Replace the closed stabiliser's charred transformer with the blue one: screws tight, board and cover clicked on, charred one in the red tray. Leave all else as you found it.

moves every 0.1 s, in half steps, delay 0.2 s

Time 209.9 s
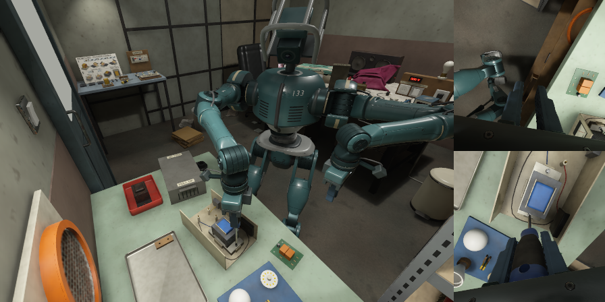C534 R499629350500600500542500591032e479568423 L575626368499600500428500431017e650566377

R501506502500620500500
R502506501501618498500
R500506500502620499500
R502506501502618499500
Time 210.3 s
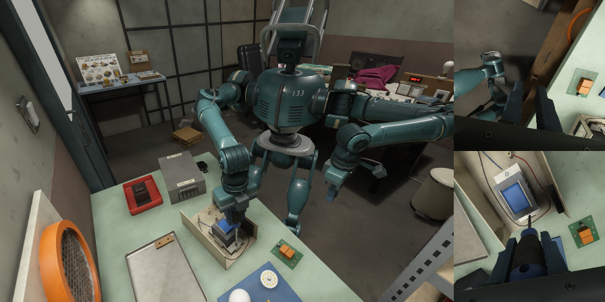C534 R499629351500600500597500526032e479567423 L575626368499600500428500431017e650566378

R502506501502620501500
R502506501502618499500
R502506501502620499500e508488500
R502506501502620499500
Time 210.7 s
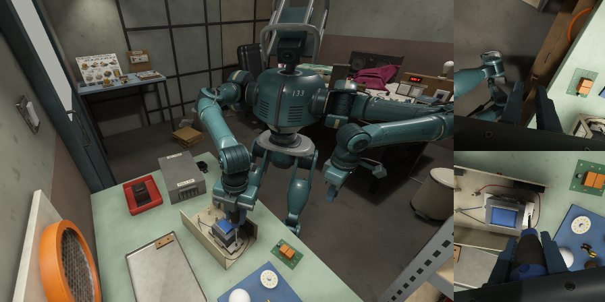C534 R499629351500600500582500443032e480566423 L575626368499600500428500431017e650566378

R502506499502620501500
R502506499502620501500
R502506499501620498500
R502506501501618498500
